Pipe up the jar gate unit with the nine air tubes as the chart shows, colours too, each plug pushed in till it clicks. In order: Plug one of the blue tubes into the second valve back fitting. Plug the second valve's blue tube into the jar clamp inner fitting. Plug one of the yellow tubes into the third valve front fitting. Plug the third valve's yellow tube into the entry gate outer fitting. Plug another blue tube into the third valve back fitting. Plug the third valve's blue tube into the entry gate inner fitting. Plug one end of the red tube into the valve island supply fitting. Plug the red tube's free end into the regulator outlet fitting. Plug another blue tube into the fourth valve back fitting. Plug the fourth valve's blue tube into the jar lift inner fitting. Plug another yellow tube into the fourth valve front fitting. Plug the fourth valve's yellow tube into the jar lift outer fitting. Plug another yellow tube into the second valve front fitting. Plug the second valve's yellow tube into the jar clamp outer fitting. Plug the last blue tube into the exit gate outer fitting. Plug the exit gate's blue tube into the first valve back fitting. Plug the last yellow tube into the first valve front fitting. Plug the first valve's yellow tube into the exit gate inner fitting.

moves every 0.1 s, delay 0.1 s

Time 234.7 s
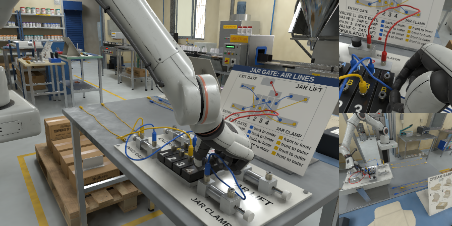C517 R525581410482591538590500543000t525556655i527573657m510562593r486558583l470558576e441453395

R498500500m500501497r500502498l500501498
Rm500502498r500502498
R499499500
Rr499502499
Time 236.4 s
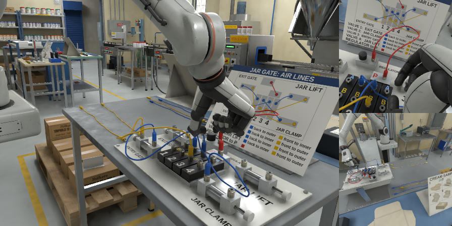C517 R524557414479594526587506549011t525543655i525590657m509561605r486557594l469556584e432439403

R498477551486489506500
R498486555485489506500
R498491555484490505500
R497494554483492503500
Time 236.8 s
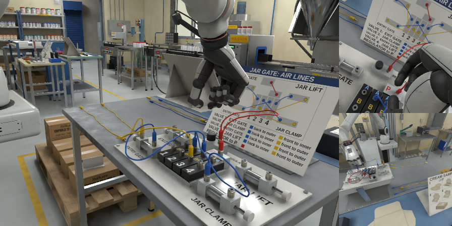C517 R524548434469595501578525558011t525543655i525590657m509561605r486557594l469556584e429433417

R497495552483493501500
R496495552482493498500
R496495551482494496500
R496495550483495494500
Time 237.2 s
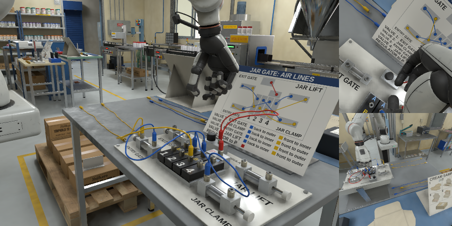C517 R523546455469591473571541557011t525543655i525590657m509561605r486557594l469556584e429433432

R496495550484495492500
R495496550485495490500
R495496549486496488500
R496496548488496486500
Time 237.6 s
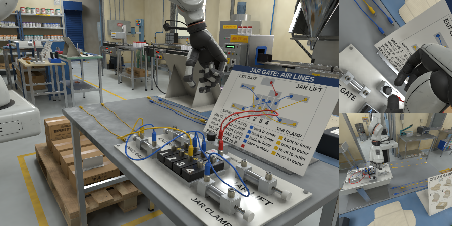C517 R523544476482584449573546550011t525543655i525590657m509561605r486557594l469556584e426435447

R496496549489495484500
R498497549491495483500
R501499548493495483500
R508502546494495482500
